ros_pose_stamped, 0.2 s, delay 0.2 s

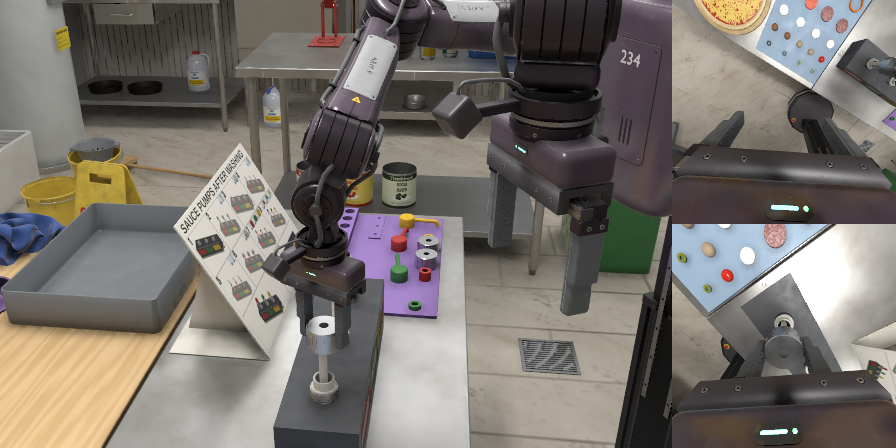R 550 -3 1020, 0 -1 -100, 62 -79 0, 50. L 457 345 1296, 0 0 -100, 0 -100 0, 110. Base. Camera 774 817 1601, -26 -86 -44, -96 29 -2
right_pose: {position: {x: 0.5505, y: -0.0034, z: 1.0196}, orientation: {x: 0.946, y: 0.325, z: -0.002, w: 0.003}}
right_gripper: {position: 0.0497}
left_pose: {position: {x: 0.4569, y: 0.3452, z: 1.2962}, orientation: {x: 1.000, y: 0.000, z: -0.001, w: 0.001}}
left_gripper: {position: 0.1100}
base: {forward: 0.0000, left: 0.0000, turn_left: 0.000}

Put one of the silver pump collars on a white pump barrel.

right_pose: {position: {x: 0.5531, y: -0.0018, z: 0.9989}, orientation: {x: 0.945, y: 0.326, z: 0.000, w: 0.003}}
right_gripper: {position: 0.0399}
left_pose: {position: {x: 0.4563, y: 0.3442, z: 1.2967}, orientation: {x: 1.000, y: 0.000, z: -0.001, w: 0.000}}
base: {forward: 0.0001, left: 0.0001, turn_left: 0.000}
